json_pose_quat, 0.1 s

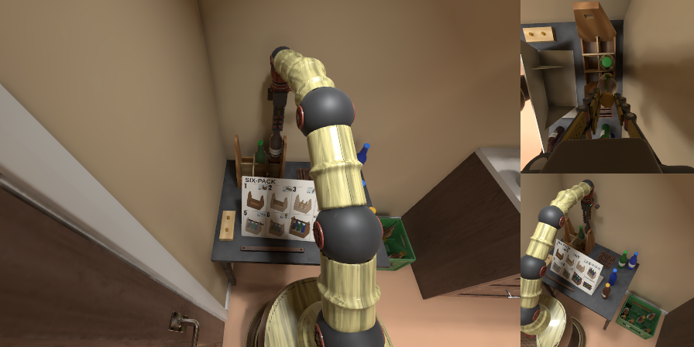R 796 -34 1112, -1 0 -100, 98 -20 -1, 29. Base. Camera 56 178 1764, 59 -11 -80, -18 -98 0
{"arm": {"position": [0.796, -0.034, 1.112], "rotation": [0.003, -0.775, -0.632, 0.003], "gripper": 0.029}, "base": [0.000, 0.000, 0.000]}

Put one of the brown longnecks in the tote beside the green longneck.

{"arm": {"position": [0.797, -0.033, 1.102], "rotation": [0.004, -0.775, -0.632, 0.003], "gripper": 0.000}}
